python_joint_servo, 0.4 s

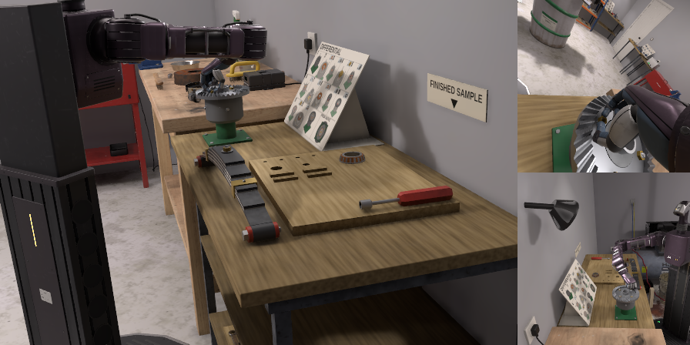R joints 82 34 -86 85 113 -63 -52, 504 -25 159, -1 3 -100, -9 99 4, 4, tips 14 27 91, 15 48 91, 5 38 53, -9 36 47, -18 35 43. Torso joints 699. Base. Camera -940 -1317 514, 75 59 -31, 60 -80 -7
arm.servo_j([1.424, 0.588, -1.494, 1.482, 1.971, -1.095, -0.908])
arm.gripper.move(0.004)
arm.move_thumb(0.014, 0.027, 0.091)
arm.move_index(0.015, 0.048, 0.091)
arm.move_middle(0.005, 0.038, 0.053)
arm.move_ring(-0.009, 0.036, 0.047)
arm.move_little(-0.018, 0.035, 0.043)
torso.move(0.699)
base.move(0.000, 0.000, 0.000)

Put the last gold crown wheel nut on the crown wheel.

arm.servo_j([1.417, 0.589, -1.495, 1.481, 1.967, -1.091, -0.912])
arm.gripper.move(0.000)
arm.move_thumb(0.016, 0.031, 0.089)
arm.move_index(0.016, 0.043, 0.089)
arm.move_ring(-0.009, 0.035, 0.047)
